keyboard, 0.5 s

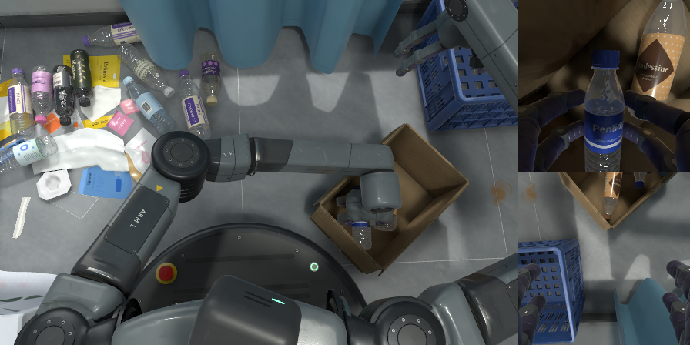R 392 875 474, 0 100 0, -100 0 -4, 151, tips 22 -87 176, 22 87 176, -22 87 176, -22 -87 176. L 273 1192 192, 6 100 0, 100 -6 -1, 42, tips 22 31 175, 22 -30 176, -22 -31 176, -22 31 175. Camera 1291, 0 97 25, 100 0 0

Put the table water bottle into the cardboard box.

L> d1 f39 s1 x15
